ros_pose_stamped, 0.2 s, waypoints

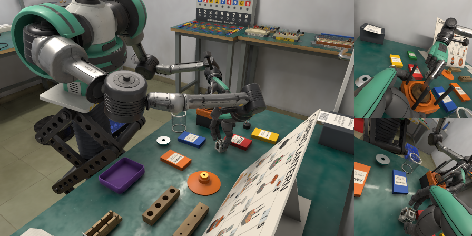R 514 -62 37, 1 0 -100, -69 72 0, 36, tips 15 21 124, 24 73 125, 7 72 125, -10 41 58, -22 41 53. L 446 103 60, -23 -82 -53, -96 28 0, 71, tips 15 -5 125, 24 -90 126, 6 -91 125, -10 -43 56, -22 -42 51. Base. Camera 615 -797 561, -28 81 -52, 95 32 -1
right_pose: {position: {x: 0.5139, y: -0.0621, z: 0.0368}, orientation: {x: -0.375, y: 0.927, z: 0.001, w: 0.004}}
right_gripper: {position: 0.0362}
right_thumb: {thumb_x: 0.0148, thumb_y: 0.0213, thumb_z: 0.1241}
right_index: {index_x: 0.0239, index_y: 0.0726, index_z: 0.1252}
right_middle: {middle_x: 0.0065, middle_y: 0.0722, middle_z: 0.1253}
right_ring: {ring_x: -0.0099, ring_y: 0.0414, ring_z: 0.0584}
right_little: {little_x: -0.0218, little_y: 0.0405, little_z: 0.0527}
left_pose: {position: {x: 0.4460, y: 0.1031, z: 0.0603}, orientation: {x: 0.526, y: -0.699, z: 0.292, w: 0.387}}
left_gripper: {position: 0.0705}
left_thumb: {thumb_x: 0.0151, thumb_y: -0.0049, thumb_z: 0.1250}
left_index: {index_x: 0.0235, index_y: -0.0903, index_z: 0.1265}
left_middle: {middle_x: 0.0061, middle_y: -0.0906, middle_z: 0.1246}
left_ring: {ring_x: -0.0099, ring_y: -0.0432, ring_z: 0.0557}
left_little: {little_x: -0.0219, little_y: -0.0421, little_z: 0.0509}
base: {forward: 0.0000, left: 0.0000, turn_left: 0.000}

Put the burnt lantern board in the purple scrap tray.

right_pose: {position: {x: 0.5142, y: -0.0621, z: 0.0384}, orientation: {x: -0.374, y: 0.927, z: 0.001, w: 0.004}}
right_gripper: {position: 0.0378}
right_thumb: {thumb_x: 0.0149, thumb_y: 0.0197, thumb_z: 0.1241}
right_index: {index_x: 0.0239, index_y: 0.0733, index_z: 0.1252}
right_middle: {middle_x: 0.0065, middle_y: 0.0729, middle_z: 0.1253}
right_ring: {ring_x: -0.0099, ring_y: 0.0404, ring_z: 0.0654}
right_little: {little_x: -0.0208, little_y: 0.0395, little_z: 0.0587}
left_pose: {position: {x: 0.4460, y: 0.1032, z: 0.0605}, orientation: {x: 0.526, y: -0.699, z: 0.292, w: 0.387}}
left_gripper: {position: 0.0558}
left_thumb: {thumb_x: 0.0179, thumb_y: -0.0300, thumb_z: 0.1230}
left_index: {index_x: 0.0225, index_y: -0.0780, index_z: 0.1268}
left_middle: {middle_x: 0.0059, middle_y: -0.0784, middle_z: 0.1230}
left_ring: {ring_x: -0.0101, ring_y: -0.0426, ring_z: 0.0560}
left_little: {little_x: -0.0213, little_y: -0.0413, little_z: 0.0516}
base: {forward: 0.0001, left: 0.0001, turn_left: 0.000}
